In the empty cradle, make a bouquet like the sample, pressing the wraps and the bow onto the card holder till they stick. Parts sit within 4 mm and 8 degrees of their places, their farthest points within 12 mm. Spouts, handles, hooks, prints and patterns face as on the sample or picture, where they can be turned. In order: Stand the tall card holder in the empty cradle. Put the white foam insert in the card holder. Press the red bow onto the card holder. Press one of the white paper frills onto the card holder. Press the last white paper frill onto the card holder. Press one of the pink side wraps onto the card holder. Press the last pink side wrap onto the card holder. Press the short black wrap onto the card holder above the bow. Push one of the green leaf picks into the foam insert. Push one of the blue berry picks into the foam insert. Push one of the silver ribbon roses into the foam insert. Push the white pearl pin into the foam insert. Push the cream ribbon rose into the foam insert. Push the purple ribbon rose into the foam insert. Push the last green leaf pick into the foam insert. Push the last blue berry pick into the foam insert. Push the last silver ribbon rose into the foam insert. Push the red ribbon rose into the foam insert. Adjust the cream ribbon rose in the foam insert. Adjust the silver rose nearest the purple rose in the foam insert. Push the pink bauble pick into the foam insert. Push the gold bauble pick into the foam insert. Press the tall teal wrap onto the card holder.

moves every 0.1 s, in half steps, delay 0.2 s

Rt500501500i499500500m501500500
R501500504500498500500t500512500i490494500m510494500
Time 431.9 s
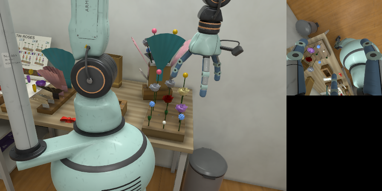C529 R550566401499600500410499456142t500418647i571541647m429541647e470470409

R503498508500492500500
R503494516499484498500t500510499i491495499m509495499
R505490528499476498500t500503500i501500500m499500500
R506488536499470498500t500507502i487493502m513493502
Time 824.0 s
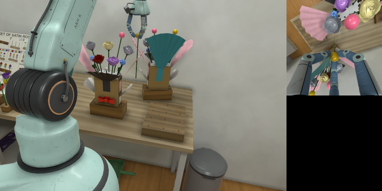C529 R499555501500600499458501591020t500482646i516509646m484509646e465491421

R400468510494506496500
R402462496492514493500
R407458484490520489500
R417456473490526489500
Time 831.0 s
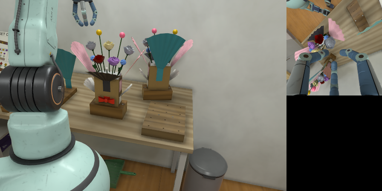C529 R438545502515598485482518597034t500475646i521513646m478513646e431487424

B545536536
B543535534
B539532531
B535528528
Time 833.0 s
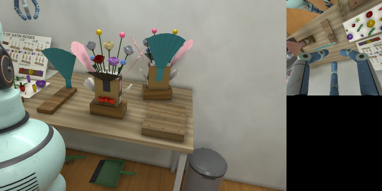C529 R369547521517598490464516592036t500474646i523513646m477513646e378485443

R560550484519520521500
R563552481519520523500
R563550479519522523500
R559546478519522521500
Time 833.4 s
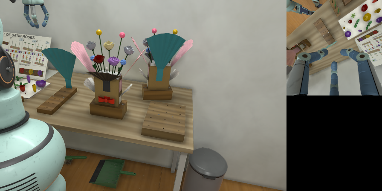C529 R380556519502600500475501597037t500473646i523514646m477514646e384479433

R554538477519520521500
R550530477519520521500
R547524480518522519500
R541522483518522517500
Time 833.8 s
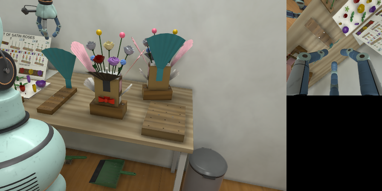C529 R392566514487598515492484598037t500473646i523514646m477514646e389475424

R538520488517522513500
R529520494512518508500
R522522498509514506500
R513520501507508503500
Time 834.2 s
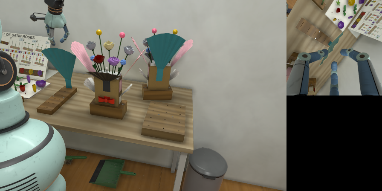C529 R400571511478593529508472596037t500473646i523514646m477514646e391473418

R505518503504504501500
R500512502
R500506502500502500500
hold
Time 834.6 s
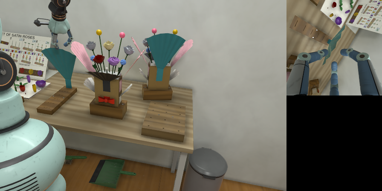C529 R404575512477590538518466592037t500473646i523514646m477514646e391473419

hold
hold
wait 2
R497512505
R494526509
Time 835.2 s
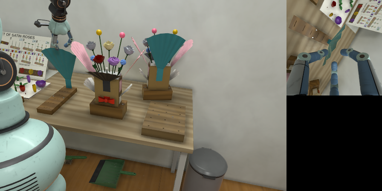C529 R404576512478590538519466592037t500473646i523514646m477514646e391473419

R490544518
R487556525
R485560526
R486556521500498500500
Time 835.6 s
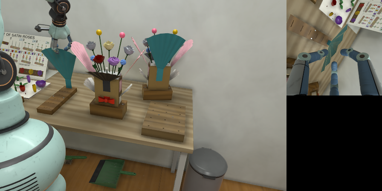C529 R403582514478590538519466592037t500473646i523514646m477514646e392475424

R490540512
R495524503500500500500
R498510498
hold
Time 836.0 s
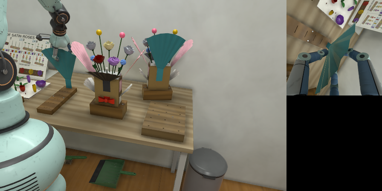C529 R400593519477590537518466592037t500473646i523514646m477514646e394479433

R500500500
hold
Rt500504500i496498500m504498500
hold
Ri496498500m504498500
Rt500504500i496498500m504497500
